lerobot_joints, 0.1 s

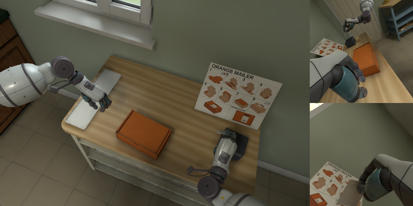R joints 103 69 -118 122 -42 -77 124, 722 -359 1013, 87 -13 -47, 46 -11 88, 0, tips 23 56 150, 29 69 153, 9 56 78. L joints 81 59 -60 100 106 -68 -53, 669 237 969, 1 -6 -100, -9 99 -6, 15, tips 21 -40 154, 30 -75 154, 6 -75 154. Torso joints 484. Base. Camera 224 -156 1823, 55 15 -82, 34 -94 6
{"right_j1.pos": 102.9, "right_j2.pos": 69.4, "right_j3.pos": -118.0, "right_j4.pos": 121.8, "right_j5.pos": -42.2, "right_j6.pos": -76.8, "right_j7.pos": 124.3, "right_grip.pos": 0, "right_thumb_x.pos": 23.0, "right_thumb_y.pos": 56.1, "right_thumb_z.pos": 150.0, "right_index_x.pos": 28.5, "right_index_y.pos": 69.1, "right_index_z.pos": 153.5, "right_middle_x.pos": 8.6, "right_middle_y.pos": 55.9, "right_middle_z.pos": 78.2, "left_j1.pos": 80.7, "left_j2.pos": 58.5, "left_j3.pos": -60.4, "left_j4.pos": 100.0, "left_j5.pos": 105.7, "left_j6.pos": -67.9, "left_j7.pos": -53.2, "left_grip.pos": 13, "left_thumb_x.pos": 21.0, "left_thumb_y.pos": -39.9, "left_thumb_z.pos": 153.5, "left_index_x.pos": 29.6, "left_index_y.pos": -75.2, "left_index_z.pos": 154.4, "left_middle_x.pos": 5.9, "left_middle_y.pos": -75.2, "left_middle_z.pos": 154.2, "t1.pos": 484.3, "forward.pos": 0.0, "left.pos": 0.0, "turn_left.pos": 0.0}

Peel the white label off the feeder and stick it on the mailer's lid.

{"right_j1.pos": 101.4, "right_j2.pos": 64.4, "right_j3.pos": -117.3, "right_j4.pos": 124.4, "right_j5.pos": -40.5, "right_j6.pos": -84.1, "right_j7.pos": 122.1, "right_grip.pos": 0, "right_thumb_x.pos": 27.0, "right_thumb_y.pos": 74.1, "right_thumb_z.pos": 142.0, "right_index_x.pos": 29.0, "right_index_y.pos": 44.1, "right_index_z.pos": 141.4, "right_middle_x.pos": 8.6, "right_middle_y.pos": 55.4, "right_middle_z.pos": 78.5, "left_j1.pos": 81.9, "left_j2.pos": 56.8, "left_j3.pos": -61.1, "left_j4.pos": 99.5, "left_j5.pos": 104.2, "left_j6.pos": -68.7, "left_j7.pos": -52.0, "left_grip.pos": 13, "left_thumb_x.pos": 20.9, "left_thumb_y.pos": -39.3, "left_thumb_z.pos": 153.3, "left_index_x.pos": 29.6, "left_index_y.pos": -75.2, "left_index_z.pos": 154.3, "left_middle_x.pos": 5.9, "left_middle_y.pos": -75.3, "left_middle_z.pos": 154.1, "t1.pos": 483.8, "forward.pos": 0.0, "left.pos": 0.0, "turn_left.pos": 0.0}
